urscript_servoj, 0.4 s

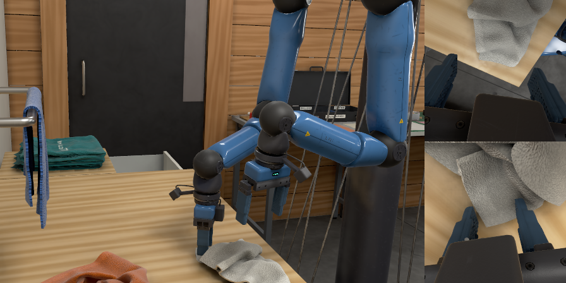R joints -36 9 72 0 -82 -116, 405 24 822, 0 0 -100, 47 88 0, 50. L joints 6 -15 126 9 -110 -76, 342 209 981, 4 -15 -99, -96 -28 0, 94. Torso joints 816. Base. Camera 788 1136 1384, -32 -92 -23, -95 32 4
servoj([-0.6343, 0.1633, 1.2615, 0.0028, -1.4264, -2.0223]) # right
rq_move(119) # right
servoj([0.1017, -0.2546, 2.2014, 0.1599, -1.9162, -1.3326]) # left
rq_move(1) # left
set_torso([0.816])
set_base([0.000, 0.000, 0.0000])

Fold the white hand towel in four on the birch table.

servoj([-0.6342, 0.1683, 1.2379, 0.0028, -1.4081, -2.0224]) # right
rq_move(2) # left
set_base([0.000, 0.000, 0.0001])
